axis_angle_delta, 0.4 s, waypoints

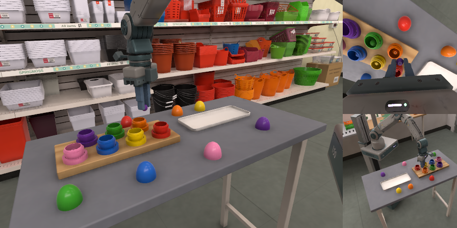R 659 -80 103, 0 0 -100, 0 -100 0, 21. Base. Camera 291 424 304, 44 -82 -36, -89 -46 -4

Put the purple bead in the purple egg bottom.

position: 6.9 10.4 -0.5; rotation: 0.75 -0.63 0.20 0.2; gripper: 1.8
base: 0.0 0.0 0.0
